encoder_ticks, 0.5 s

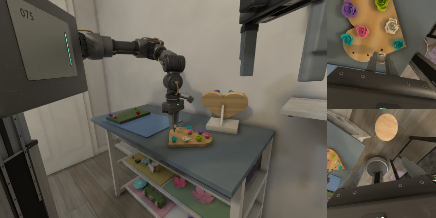R joints 126 22 -124 88 -72 34 151, 574 -234 336, 0 0 -100, 0 -100 0, 110. L joints 91 33 -112 108 -69 -6 119, 479 237 76, 0 0 -100, -70 -71 0, 23. Torso joints 768. Camera 411 -453 345, 3 97 -26, 100 -4 -5
3482,2294,632,3047,1229,2433,3771,110,3085,2422,770,3274,1264,1985,3403,23,768

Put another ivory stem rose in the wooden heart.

3484,2294,633,3047,1228,2434,3771,110,3054,2408,742,3241,1304,1961,3382,22,767
